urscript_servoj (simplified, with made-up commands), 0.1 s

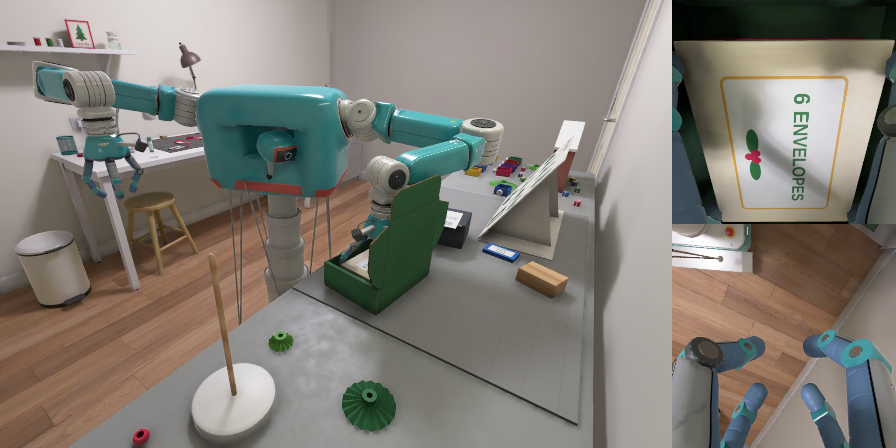R joints 93 66 -74 112 -77 89 -74, 426 -226 200, 0 1 -100, 76 -65 0, 43, tips 0 -28 123, 28 0 123, 0 29 123, -28 0 123. L joints 38 83 -44 125 -99 83 -26, 353 375 51, 0 0 -100, 24 -97 0, 126, tips 0 86 114, 86 0 114, 0 -85 115, -87 0 114. Torso joints 385. Base. Camera 1021 415 464, -88 -19 -43, -22 98 2
right: servoj([1.6198, 1.1552, -1.2989, 1.9559, -1.3365, 1.5456, -1.2933])
right: rq_move(168)
right: set_thumb([0.000, -0.028, 0.123])
right: set_index([0.028, 0.000, 0.123])
right: set_middle([0.000, 0.029, 0.123])
right: set_ring([-0.028, 0.000, 0.123])
left: servoj([0.6622, 1.4522, -0.7697, 2.1843, -1.7233, 1.4460, -0.4486])
left: rq_move(0)
left: set_thumb([0.000, 0.086, 0.114])
left: set_index([0.086, 0.000, 0.114])
left: set_middle([0.000, -0.085, 0.115])
left: set_ring([-0.087, 0.000, 0.114])
set_torso([0.385])
set_base([0.000, 0.000, 0.0000])

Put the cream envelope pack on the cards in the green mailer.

right: rq_move(167)
left: servoj([0.6379, 1.4264, -0.7911, 2.1696, -1.7696, 1.4239, -0.4485])
left: set_thumb([0.001, 0.079, 0.118])
left: set_index([0.077, 0.002, 0.120])
left: set_middle([0.002, -0.074, 0.121])
left: set_ring([-0.076, 0.002, 0.120])
set_base([0.000, 0.000, -0.0002])
